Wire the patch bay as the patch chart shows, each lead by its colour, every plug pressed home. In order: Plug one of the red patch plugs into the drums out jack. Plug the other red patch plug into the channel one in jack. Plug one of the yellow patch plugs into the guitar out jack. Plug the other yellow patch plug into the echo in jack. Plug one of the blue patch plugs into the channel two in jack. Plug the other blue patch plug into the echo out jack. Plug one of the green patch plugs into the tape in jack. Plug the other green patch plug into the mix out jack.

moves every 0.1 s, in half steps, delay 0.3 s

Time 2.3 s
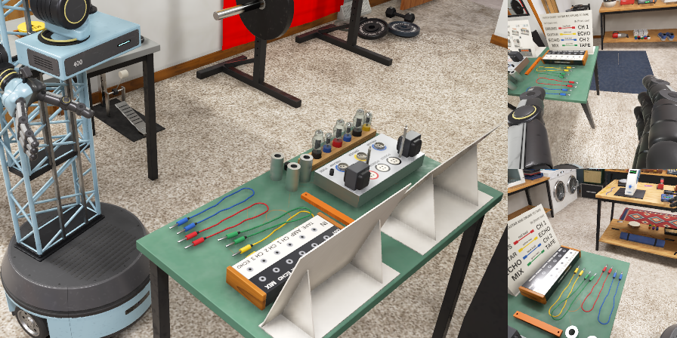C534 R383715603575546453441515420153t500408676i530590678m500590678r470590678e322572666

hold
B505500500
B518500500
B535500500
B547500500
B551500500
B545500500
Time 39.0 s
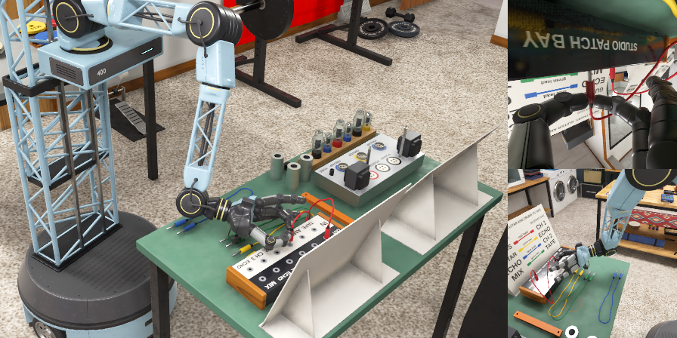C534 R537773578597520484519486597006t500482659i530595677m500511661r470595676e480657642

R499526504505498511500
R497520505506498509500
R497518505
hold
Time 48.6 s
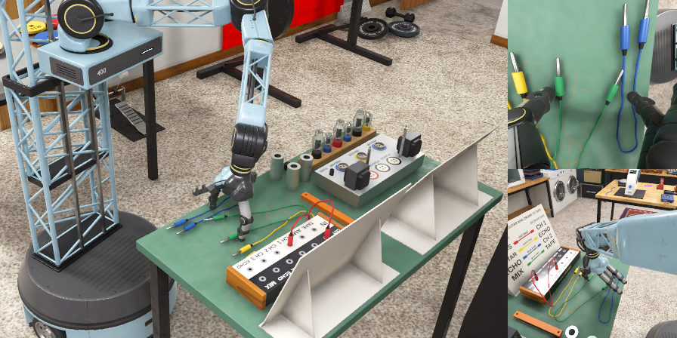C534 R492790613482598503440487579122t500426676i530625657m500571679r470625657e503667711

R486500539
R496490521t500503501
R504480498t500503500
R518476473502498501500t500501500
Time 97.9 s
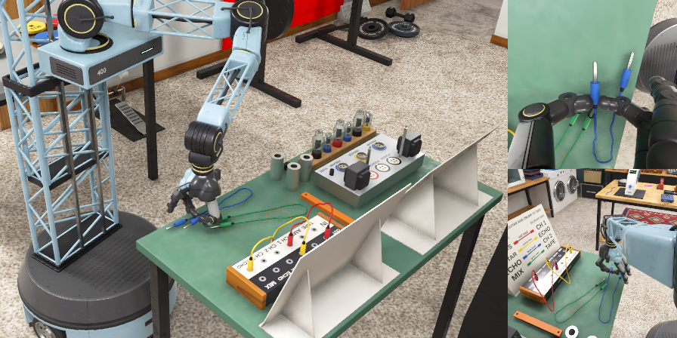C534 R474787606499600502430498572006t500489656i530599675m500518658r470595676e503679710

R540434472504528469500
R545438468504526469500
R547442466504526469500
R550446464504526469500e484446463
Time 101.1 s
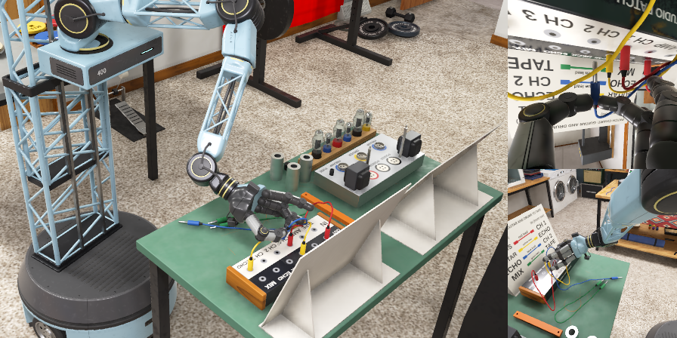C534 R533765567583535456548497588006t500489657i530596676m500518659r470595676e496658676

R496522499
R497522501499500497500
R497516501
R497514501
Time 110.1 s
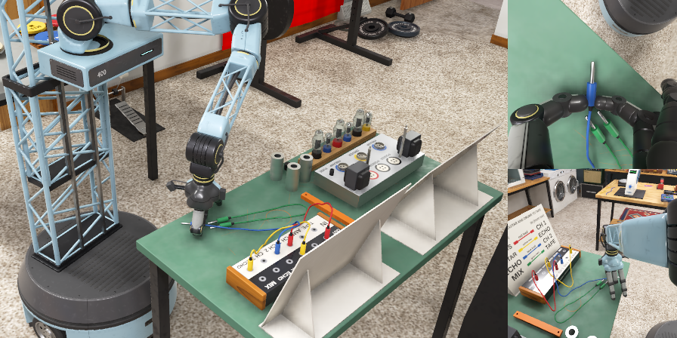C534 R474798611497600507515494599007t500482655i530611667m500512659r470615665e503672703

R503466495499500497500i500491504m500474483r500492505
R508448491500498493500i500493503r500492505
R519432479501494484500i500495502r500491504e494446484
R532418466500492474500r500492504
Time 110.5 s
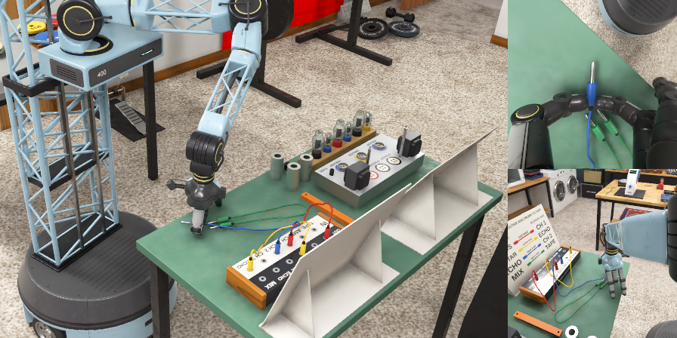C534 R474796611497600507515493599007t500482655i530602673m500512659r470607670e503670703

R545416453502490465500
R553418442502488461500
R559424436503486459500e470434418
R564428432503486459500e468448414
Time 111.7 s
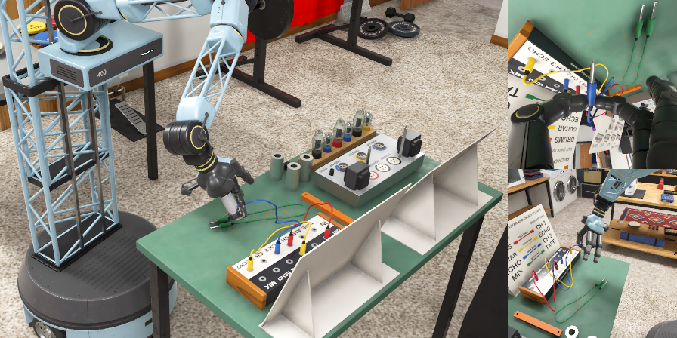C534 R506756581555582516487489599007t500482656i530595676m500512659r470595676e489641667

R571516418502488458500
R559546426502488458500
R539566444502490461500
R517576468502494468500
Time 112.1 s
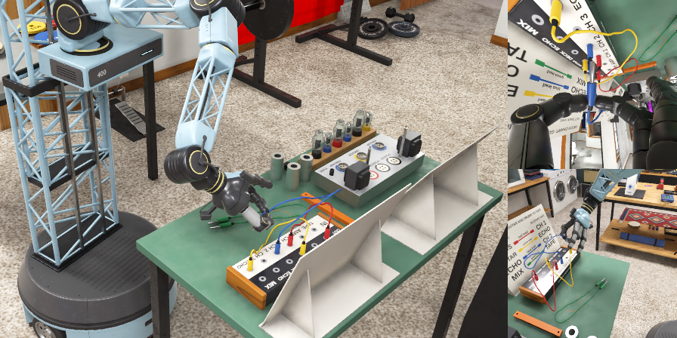C534 R520751567571566523476492597007t500482656i530595676m500512659r470595676e480647647

R502558487501496477500
R498532499
hold
hold
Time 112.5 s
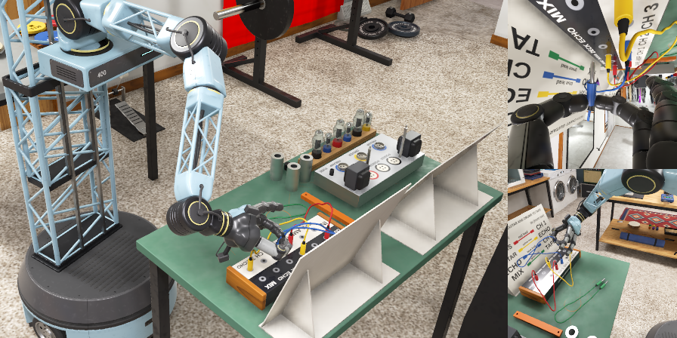C534 R531759554583546531466497594007t500482656i530595676m500512659r470595676e470666628

hold
hold
hold
hold
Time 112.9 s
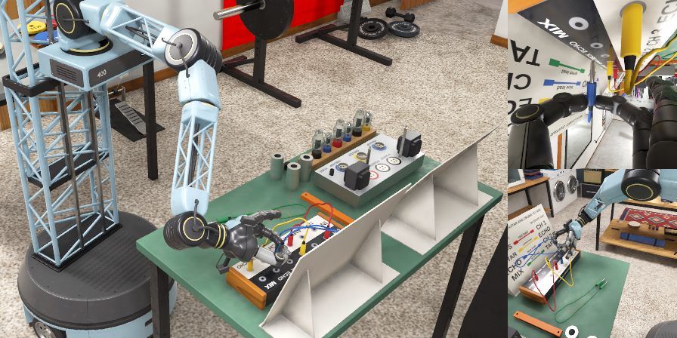C534 R530764553586539532465500594007t500482656i530595676m500512659r470595676e468671625

hold
hold
hold
hold
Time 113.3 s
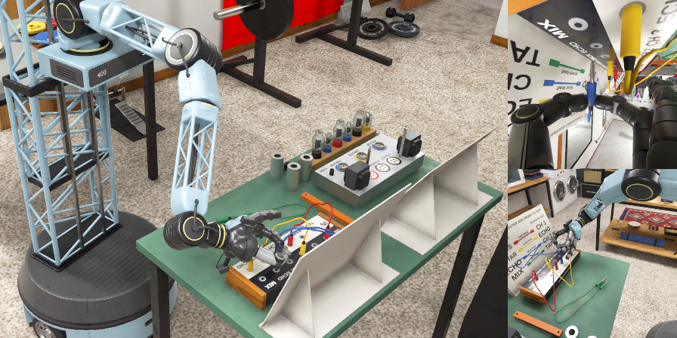C534 R530764553586539532465500594007t500482656i530595676m500512659r470595676e468671625

R500500500501500498500
R500502500507500490500
R500504500512502482500
R498508499515502477500
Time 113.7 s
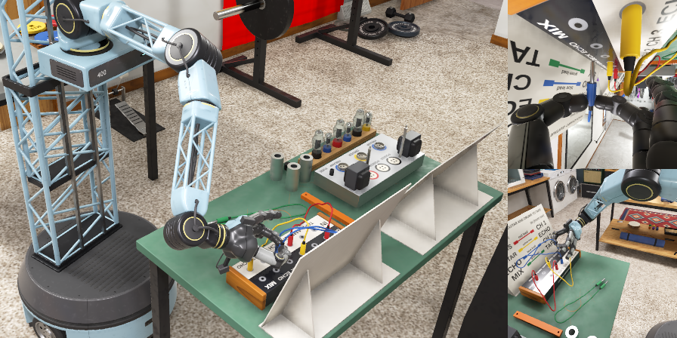C534 R530764553586539532465500594007t500482656i530595676m500512659r470595676e468671625

R497508501515500477500
R497514501510500485500
R497522501504500493500
R500518500
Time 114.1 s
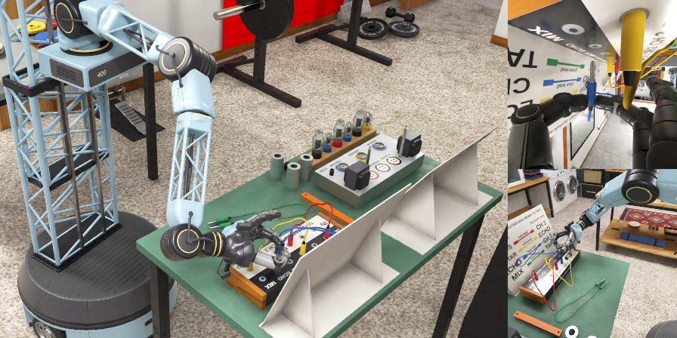C534 R531765553590526534466496594007t500482656i530595676m500512659r470595676e464675621

R497516501
R498512499
R497512501
R500510500
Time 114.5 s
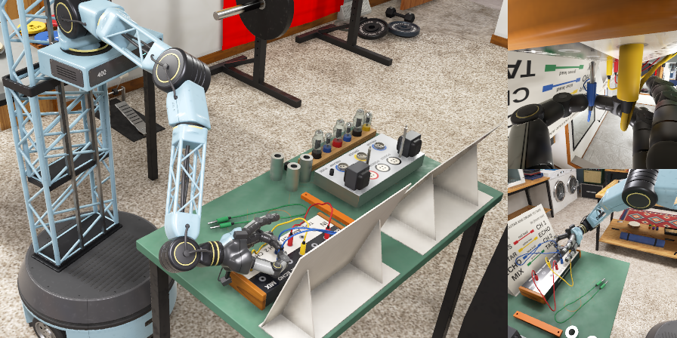C534 R530768553591521535465494594007t500482656i530595676m500512659r470595676e461681618

R500510500
R500506500
hold
hold
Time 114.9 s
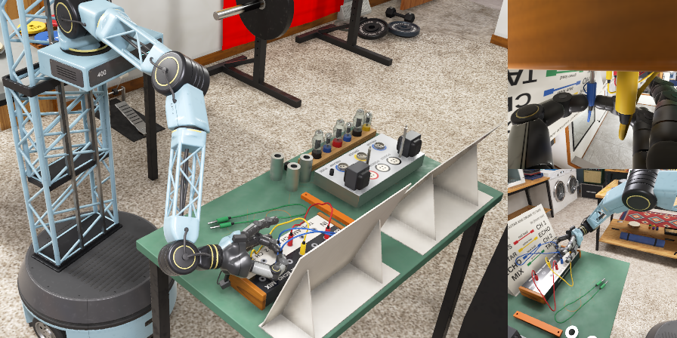C534 R530771553591521535465494594007t500482656i530595676m500512659r470595676e460683618

hold
R492502504509500504500
R487506508519500508500
R487514508522500507500
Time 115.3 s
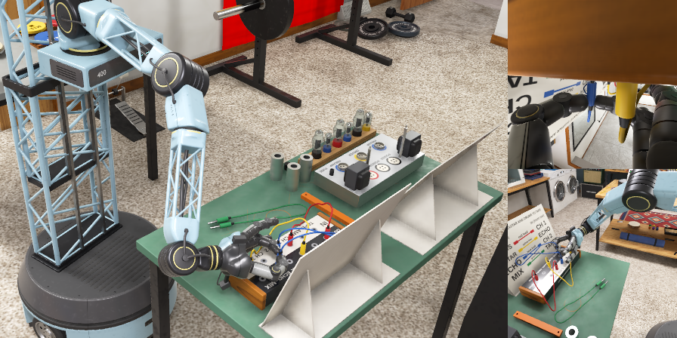C534 R530771553591521535465494594007t500482656i530595676m500512659r470595676e460684617

R494520506516500506500
R497528505m500474481
R498528503
R497526505502500504500
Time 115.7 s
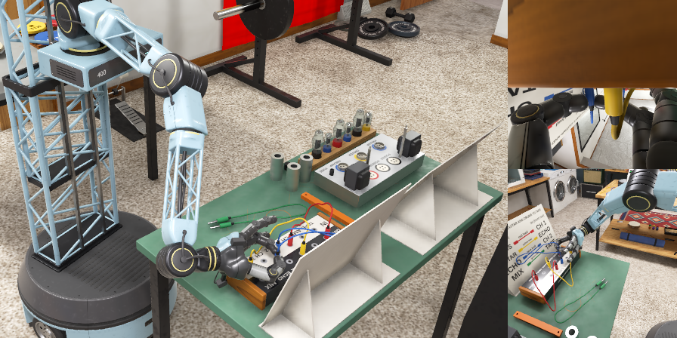C534 R528773554591520537466483593007t500482656i530595676m500512660r470595676e459684617

R497530505502500508500
R497530505502498508500
R495524504500498507500
R495518504
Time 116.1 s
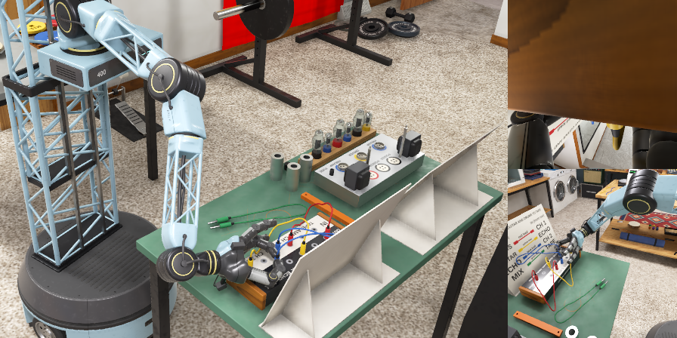C534 R528776554590521537466482592007t500482656i530595676m500512660r470595676e458687616

hold
hold
R499510502t500508497m500486492
R500504500t500499500m500499500
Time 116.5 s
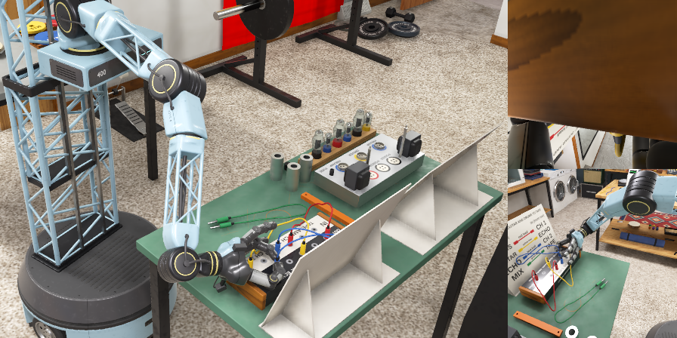C534 R528777554589525538465482592007t500482656i530595676m500512660r470595676e458688616

R500502500m500499500
R502502501t500499500m500500499
Rt500499500m500500499
R500500500499500502500t500499500
R487494494489496509500t500495500i500502499m500504499r500502499
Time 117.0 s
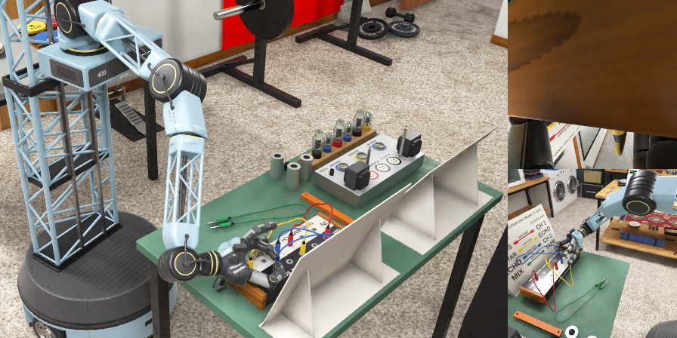C534 R528777553589525538466481592010t500480656i530595676m500513661r470595676e458688616

R476484486478490519500t500492502i500515492m500509500r500515492
R468472479473488523500i500520489m500509500r500517491
R469468475470488523500t500497501i500520488m500505500r500517490
R471466468469488525500t500501501i500516488r500516489
R474464463469488525500t500503501i500511491r500513490
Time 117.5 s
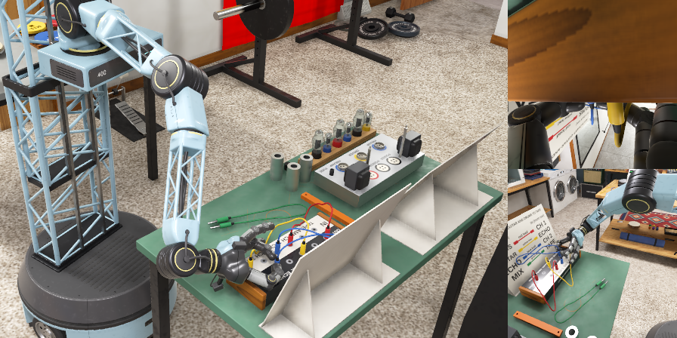C534 R526777552586533539464486592017t500477656i530598675m500517660r470598675e460684618

R478462454471488526500i500508494r500510492
R479460445472488524500t500502500m500498500
R481458435472486524500m500497499r500503497
R484460437472488524500m500496499
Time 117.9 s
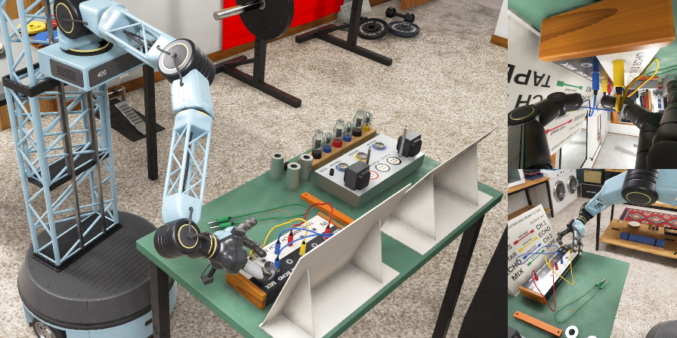C534 R520771546576554536458498591026t500474658i530620660m500523660r470620661e464676621

R486468486481494526500e532480531
R483476547490500527500m500499500r500503497
R481484593495504526500
R481492608498504528500m500501500
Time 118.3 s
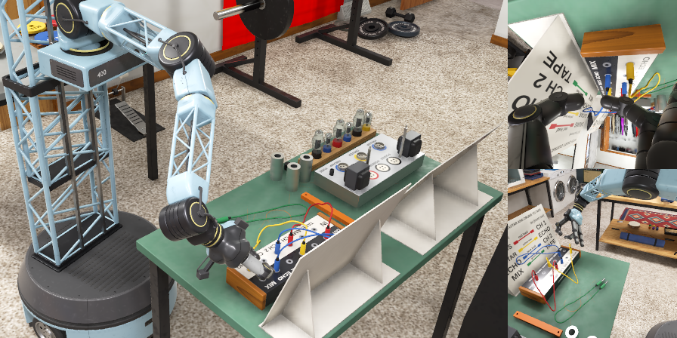C534 R516763534563572530450508586023t500476658i530624657m500522660r470623659e464672621

R481502612499504531500
R484506607499502531500
R492504574r500504496
R496502531501500510500
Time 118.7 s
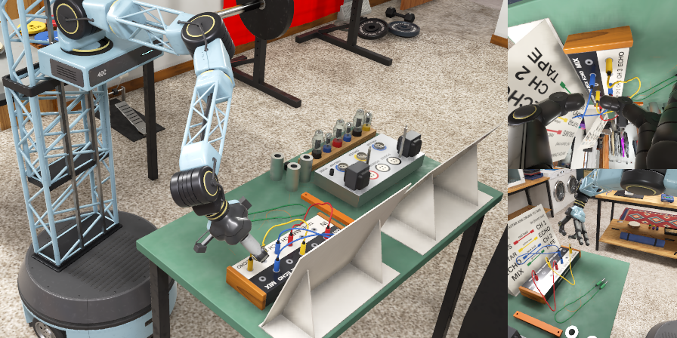C534 R511760547550583525450504586022t500476658i530624657m500521660r470622660e478663639

hold
hold
hold
hold
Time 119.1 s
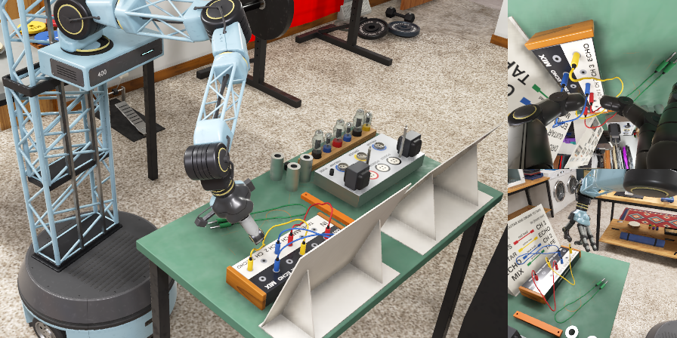C534 R509760561539589523451499587023t500476658i530624657m500522660r470622659e487659654

R493506543501502510500
R486510587500502522500
R487512617497502529500e553500622
R485514613497504529500e549508626
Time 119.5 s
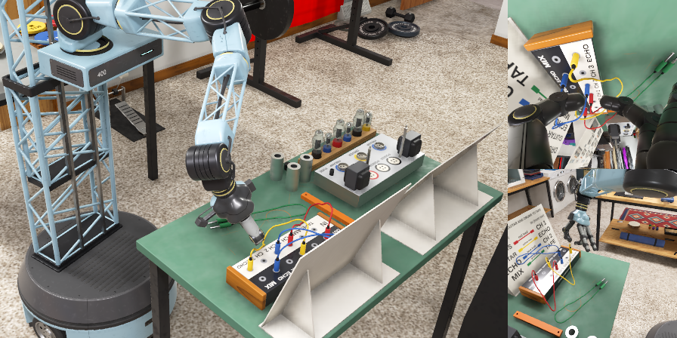C534 R509761562538589523451498587023t500476658i530624657m500522660r470622660e487660654

R485524610497504529500
R483528609499504531500
R487534609499504531500
R486540604499504531500
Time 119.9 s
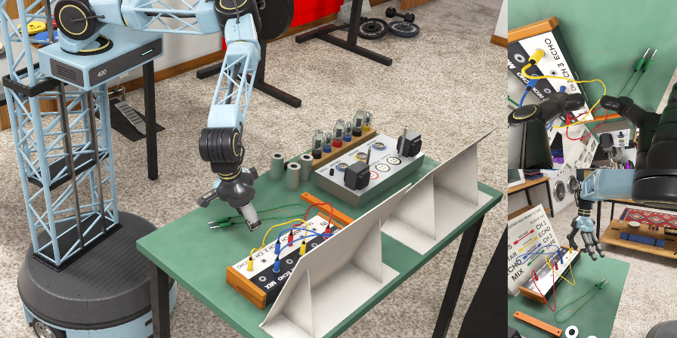C534 R506763580524595521454492588023t500476658i530624657m500522660r470622660e496659674

R487550595499502531500e517546600
R489558582498502528500e513560585
R493562558499502523500
R495556533499502519500
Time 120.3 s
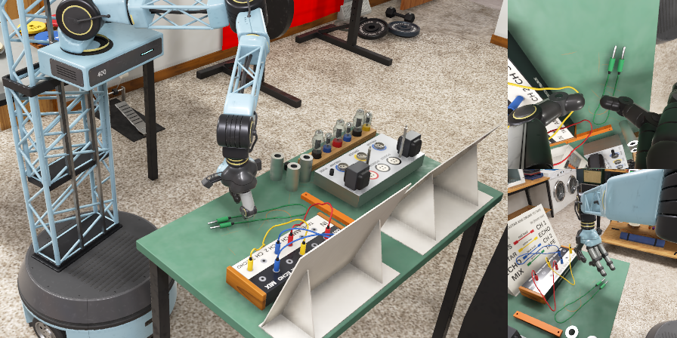C534 R502770601506598519459485590023t500476658i530624657m500522660r470622660e501663696

R497536512499502512500
hold
R499502502
hold
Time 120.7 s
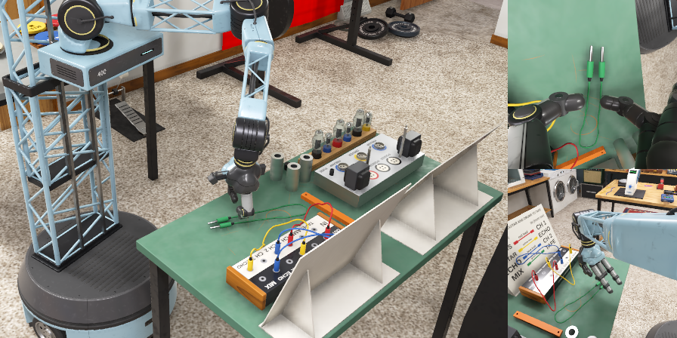C534 R500781614490598518463480591023t500476658i530624657m500522660r470622660e503674709

hold
R487514494
R478528490
R476542489
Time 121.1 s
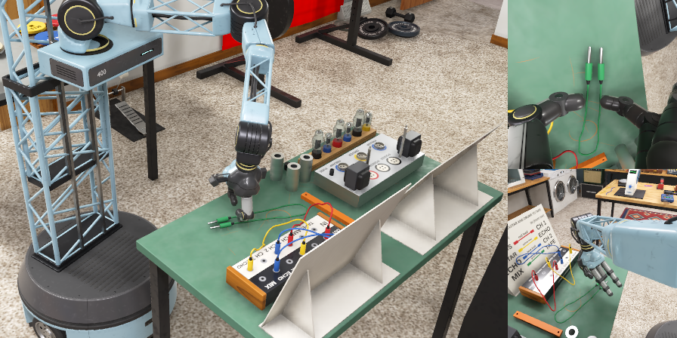C534 R500783614488598518464479591023t500476658i530624657m500522660r470622660e503676710

R486544493
R491538496
R496532499
R500524500e499518497
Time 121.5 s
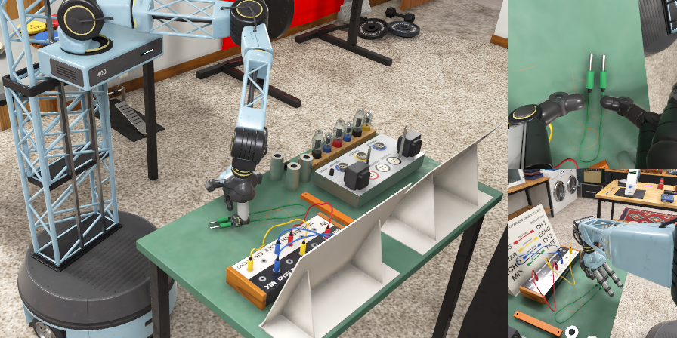C534 R497787613488598518464479591023t500476658i530624657m500522660r470622660e503678708

R500518500e499516497
R503512492498500499500e499512497
R506508484497500498500e499512494
R507506478492500497500e499508497
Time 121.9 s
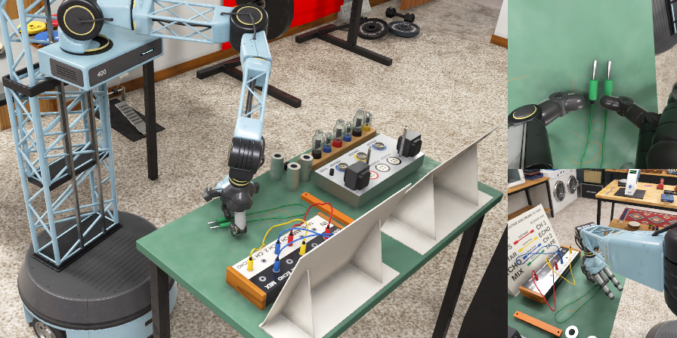C534 R495795612488598518464479591023t500476658i530624657m500522660r470622660e503682706

R507504478491500496500e500506507
R506504480489500495500e501502510
R505502482488500497500t500498501
R504502491t500498502
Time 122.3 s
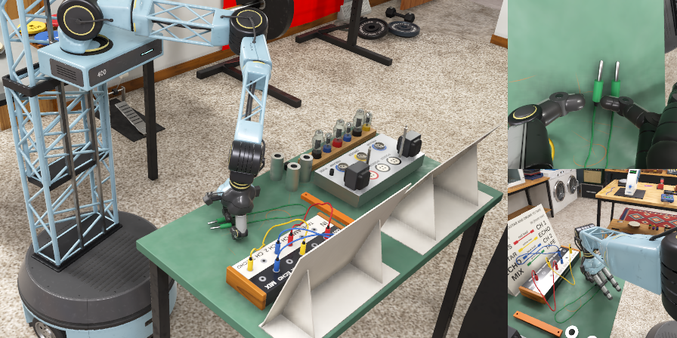C534 R496797610489598516464482591022t500477657i530624657m500522660r470622660e503684705

R501502503t500501501m500500501r500503497
R498508506t500505500
R499514504
R499514502
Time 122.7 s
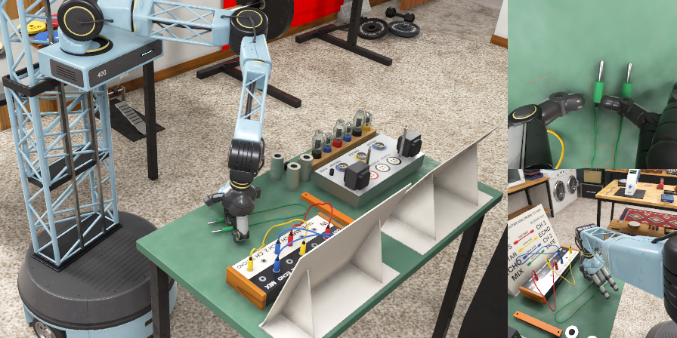C534 R497797606491599509463489592023t500476658i530624657m500522660r470622660e503685707

Rt500502501
hold
Rt500501502
hold
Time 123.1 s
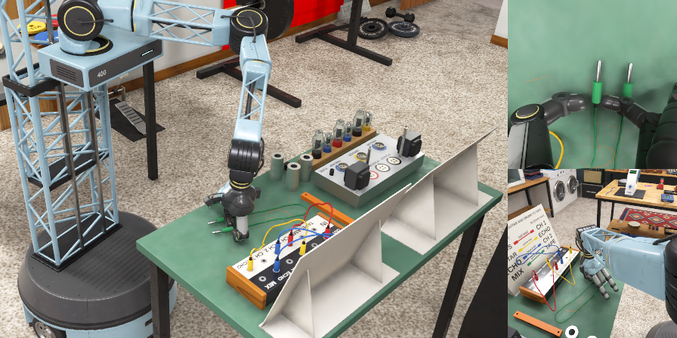C534 R497798606492599508463490593019t500481656i530624657m500523661r470621660e503685708

Rt500501502
Rt500501502
Rt500501502
Rt500501502
Rt500501502
Rt500501502
Rt500501502
Rt500501502
R499506504t500501502
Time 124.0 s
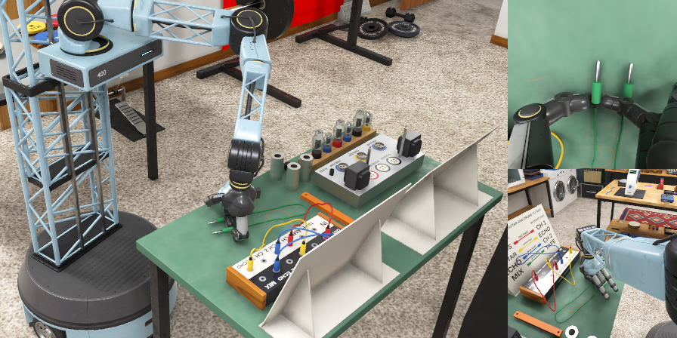C534 R497798606492599508463490593016t500484656i530624657m500523661r470621660e503685708

R499504504
Rt500501502
Rt500501501
R498504503t500502501
hold
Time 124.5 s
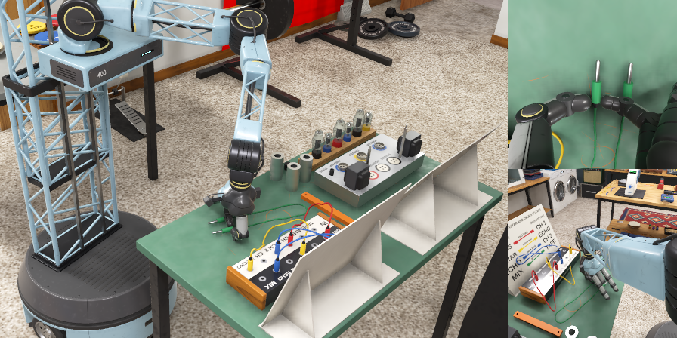C534 R497798606492599508463490593014t500486657i530624657m500523661r470621660e503685708

hold
Rt500501501
Rt500501501
hold
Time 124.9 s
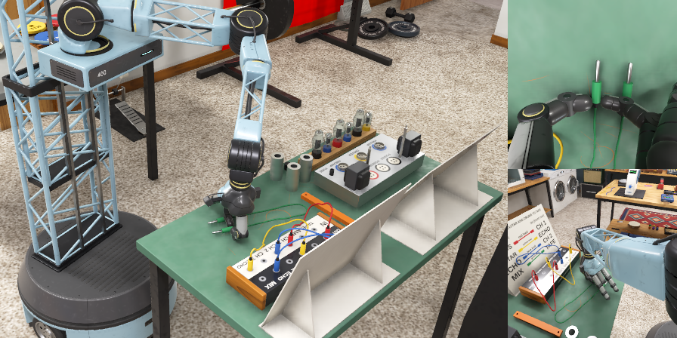C534 R497798607492599508463489592012t500488657i530624657m500523661r470621660e503685708

Rt500501499i500499501m500491496r500502498
Rt500507495i500496504m500480489r500499501
Rt500513491i500492507m500472483r500496504
Ri500491507r500493505
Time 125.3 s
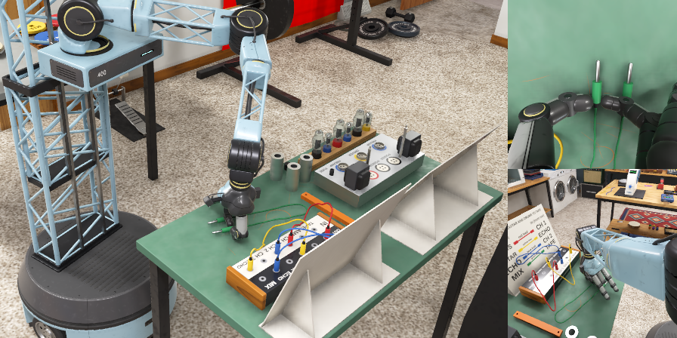C534 R497798607492599508463489592011t500489657i530624657m500523661r470621660e503685708

Rt500514491i500492506m500475485r500492506
Rt500515491i500492506m500476486r500492506
Ri500492505r500492505
Ri500492505
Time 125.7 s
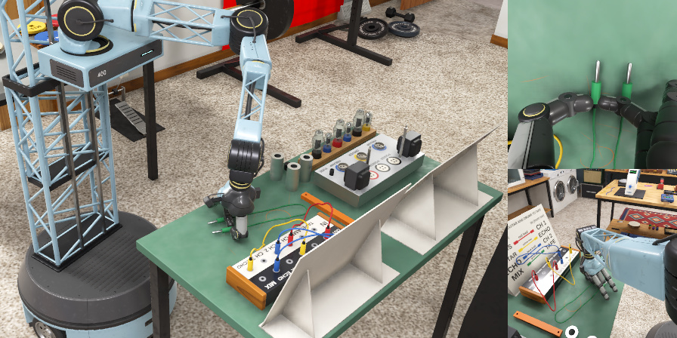C534 R497798607492599508463489592006t500489656i530616664m500518659r470615665e503685708

hold
R500500500i500493504r500494503
R500496500i500493504r500492504
R501490498
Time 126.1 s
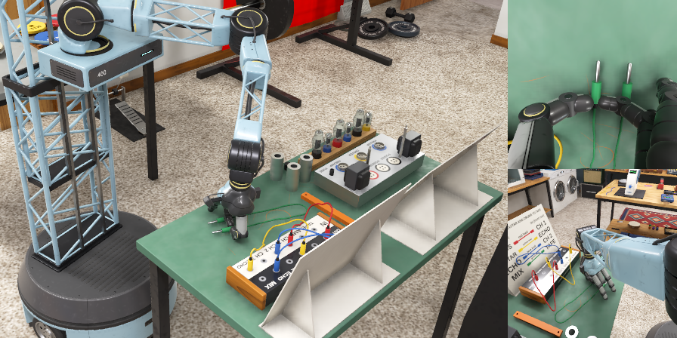C534 R497798607492599508463489592006t500490656i530607671m500518659r470607670e503685708

R501482498t500514490i500496502r500492504
R501470498499502497500i500497501r500493503
R503452499497504493500
R508436498497510486500i500497501e501452513
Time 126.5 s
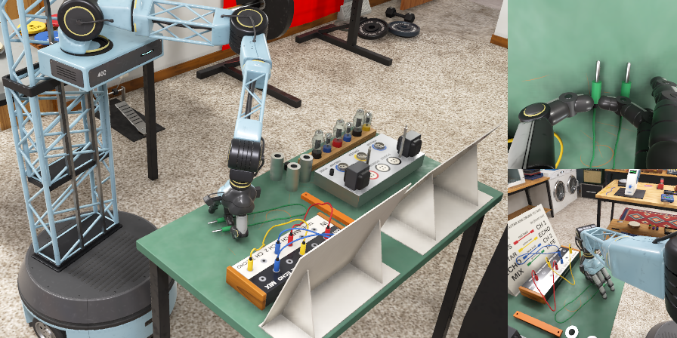C534 R497797607492599509463489592006t500490656i530600674m500518659r470601673e503684707

R517424497496516478500
R522420493494520472500
R531422489495522468500
R538426489495524468500e493430503
